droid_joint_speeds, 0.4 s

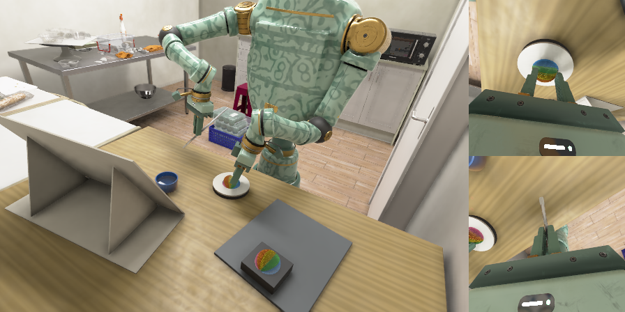R joints 74 39 -96 115 -146 96 64, 386 -149 97, 10 -2 -99, -23 -97 0, 6. L joints 16 -7 -11 99 144 128 88, 439 90 48, 15 -26 -95, 88 48 0, 34. Torso joints 450. Base. Camera 967 501 554, -66 -53 -54, -66 75 7

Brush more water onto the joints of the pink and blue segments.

[0.00, 0.00, 0.00, 0.00, 0.00, 0.00, 0.00, 1.00, -0.01, -0.02, 0.02, -0.03, 0.01, -0.05, 0.00, 0.69, 0.000, 0.000, 0.000, 0.000]
